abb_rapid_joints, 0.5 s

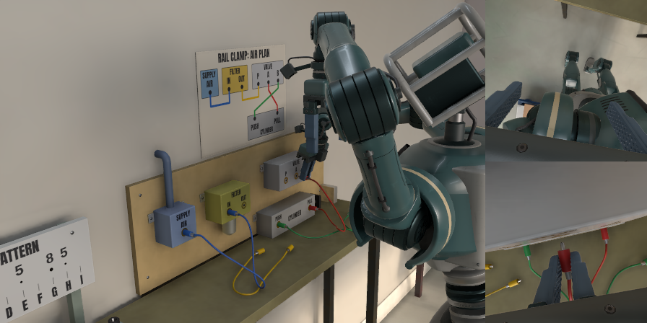R joints 110 49 -112 85 -87 70 -144, 584 -301 187, 32 0 -95, 0 -100 0, 14. L joints 10 137 47 115 -20 105 -127, 200 208 456, 0 0 -100, 0 -100 0, 110. Torso joints 438. Base. Camera -281 1034 677, 62 -73 -27, -77 -64 -3
T_ROB_R: MoveAbsJ [110.5,48.7,-111.5,85.1,-86.8,70.1,-144.2], vmax, fine, tool0;
T_ROB_R: g_MoveTo 13.5;
T_ROB_L: MoveAbsJ [10.3,136.8,46.7,114.7,-20.1,105.0,-127.3], vmax, fine, tool0;
T_ROB_L: g_MoveTo 110.0;
Set_torso [438.4];
Set_base [0.0,0.0,0.0];

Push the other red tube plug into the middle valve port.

T_ROB_R: MoveAbsJ [109.6,47.0,-111.1,82.0,-86.3,69.9,-145.7], vmax, fine, tool0;
T_ROB_R: g_MoveTo 0.5;
T_ROB_L: MoveAbsJ [10.2,136.8,46.7,114.6,-20.1,104.9,-127.4], vmax, fine, tool0;
